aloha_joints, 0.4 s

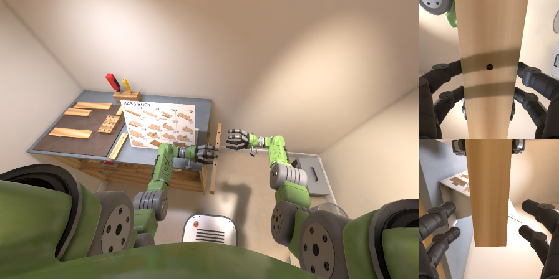R joints 14 18 33 14 131 -129 -69, 537 -62 152, 0 100 0, 0 0 100, 80, tips 19 -48 146, 18 48 146, -18 48 146, -18 -48 146. L joints 10 -18 55 37 132 -127 -62, 427 10 154, -3 -100 0, 0 0 -100, 56, tips 19 36 146, 18 -36 146, -18 -36 146, -18 36 146. Torso joints 814. Base. Camera 104 5 798, 55 5 -84, 10 -100 0
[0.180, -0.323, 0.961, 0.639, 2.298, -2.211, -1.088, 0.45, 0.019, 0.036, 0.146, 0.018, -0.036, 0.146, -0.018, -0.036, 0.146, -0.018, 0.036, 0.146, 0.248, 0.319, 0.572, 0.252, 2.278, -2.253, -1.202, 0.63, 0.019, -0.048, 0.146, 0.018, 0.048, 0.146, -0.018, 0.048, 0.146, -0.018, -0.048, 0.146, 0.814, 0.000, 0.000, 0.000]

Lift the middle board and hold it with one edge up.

[0.179, -0.323, 0.961, 0.640, 2.299, -2.211, -1.088, 0.33, 0.019, 0.004, 0.135, 0.018, 0.010, 0.127, -0.018, 0.009, 0.127, -0.018, -0.011, 0.127, 0.245, 0.320, 0.572, 0.253, 2.276, -2.252, -1.202, 0.64, 0.019, -0.048, 0.146, 0.018, 0.048, 0.146, -0.018, 0.047, 0.146, -0.018, -0.047, 0.146, 0.814, 0.000, 0.000, 0.000]
